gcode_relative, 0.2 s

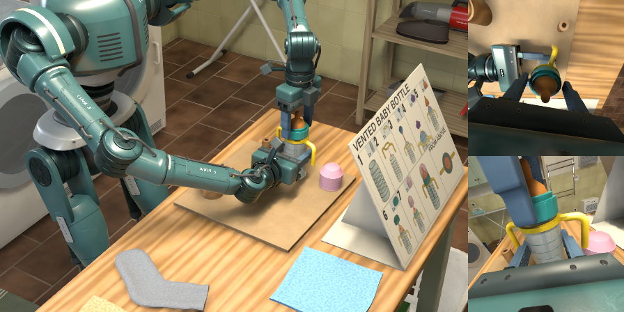R 529 129 959, 1 100 -7, 100 -1 -1, 56. L 529 121 1026, 0 0 -100, 16 99 0, 68. Base. Camera 1260 -1218 1951, -47 69 -55, 83 56 0

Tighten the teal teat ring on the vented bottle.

T1 G91 G1 X0.0 Y0.0 Z0.0 A0.0 B0.0 C0.0 S46.5
T2 G91 G1 X-0.4 Y-0.6 Z0.1 A0.0 B0.0 C21.9 S68.4
